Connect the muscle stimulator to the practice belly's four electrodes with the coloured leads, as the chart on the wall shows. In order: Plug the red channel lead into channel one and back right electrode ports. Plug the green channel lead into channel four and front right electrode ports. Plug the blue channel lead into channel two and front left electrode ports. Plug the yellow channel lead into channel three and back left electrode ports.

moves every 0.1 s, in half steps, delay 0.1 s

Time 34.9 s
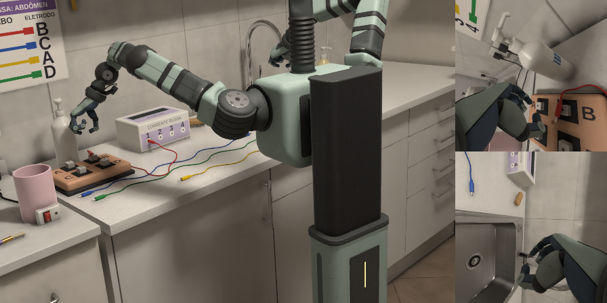C519 R546592753524581553409499542012t514522591i515557591m505536562r491533555e610525680 L383614664505598483600496504011t514478590i515443592m505464562r492466555e441556621

L478500438500490500500 B500499475
L480498438500490500500 B500500475
L480498436500490500500 B499500475
L480498436500490500500 B499499475
L480498438500490500500 B500499476
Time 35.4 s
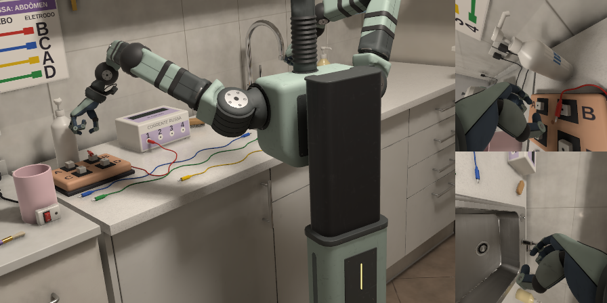C519 R560592753529581551414499550012t514522591i515557591m505536562r491533555e617525675 L383614664505598483600496504011t514478590i515443592m505464562r492466555e438554620

L481500442500490500500 B500499476
L482500448500490500500 B500499477
L482500448500490500500 B499499478
L484498448500492500500 B500500479
L486498449500494500500 B500500481
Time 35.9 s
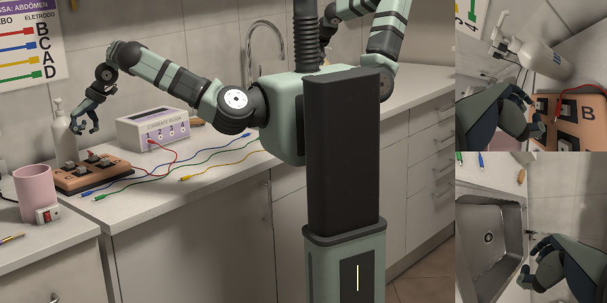C519 R573592752533581548418499557012t514522591i515557591m505536562r491533555e624525669 L383614664505598483600496505011t514478590i515443592m505464562r492466555e436553619

L486498455500494500500 B500499482
L487500461500492500500 B499499484
L490498465 B499499485
L492498469500496500500 B500500487
L492498471500496500500 B500500489
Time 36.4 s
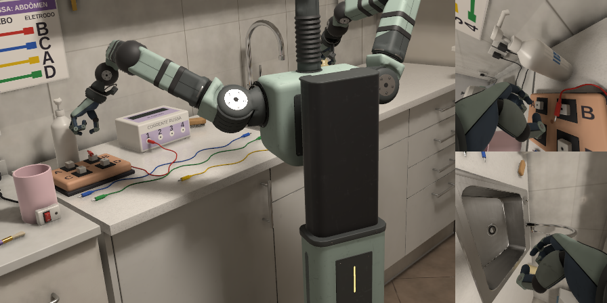C519 R583592750536581546422499562012t514522591i515557591m505536562r491533555e628525665 L383614664505598483600496504011t514478590i515443592m505464562r492466555e435552619

L493498477500496500500 B500500491
L494500481500496500500 B500499493
L499498488 B500500495
L501498492 B500500497
hold
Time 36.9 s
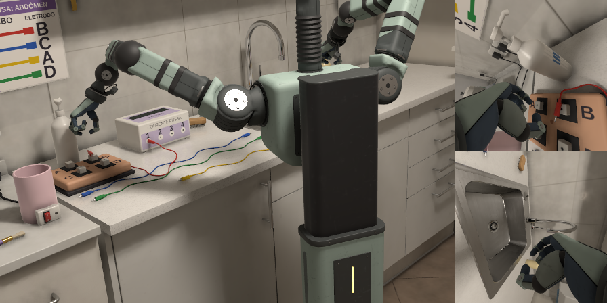C519 R587592749538581545424499565012t514522591i515557591m505536562r491533555e630525662 L383614664505598483600495505011t514478590i515443592m505464562r492466555e435552619

hold
hold
L502502498494498501500
L502508500486498500500
L502512502476496499500
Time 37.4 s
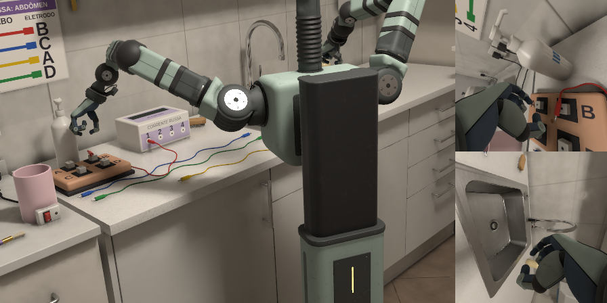C519 R588592749538581545424499565012t514522591i515557591m505536562r491533555e630525662 L383615664505598480600496505011t514478590i515443592m505464562r492466555e435552620

L502516502470494500500
L500518502466494500500
L500520502464494500500
L500520500462492499500
L500520498464492498500
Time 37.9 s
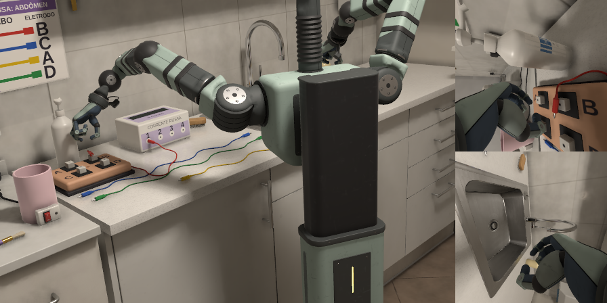C519 R588592749538581545424499565012t514522591i515557591m505536562r491533555e630525662 L383620664508588454599497511011t514478590i515443592m505464562r492466555e443556641

L500518502470494500500
L500516500474494501500e538614564
L502512502478496501500e531598541
L502508502482498500500e521568522
L503504496488498501500e509538511
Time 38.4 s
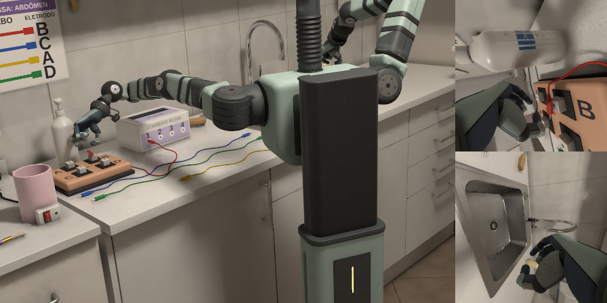C519 R588592749538581545424499565012t514522591i515557591m505536562r491533555e630525662 L383624665511574434599499516011t514478590i515443592m505464562r492466555e454581661

L503500494494498501500
hold
hold
hold
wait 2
L503498492
